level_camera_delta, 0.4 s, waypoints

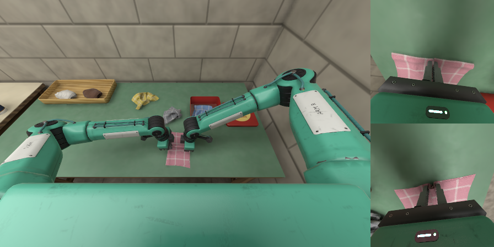R 13 647 294, -9 100 0, -4 0 -100, 20. L -85 647 300, 19 98 -1, 6 0 100, 3. Base. Head 0 54. Camera 662, 0 81 58, 100 0 0

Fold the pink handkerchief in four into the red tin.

R500495498501500500499 L500503500500500500497 B500500500
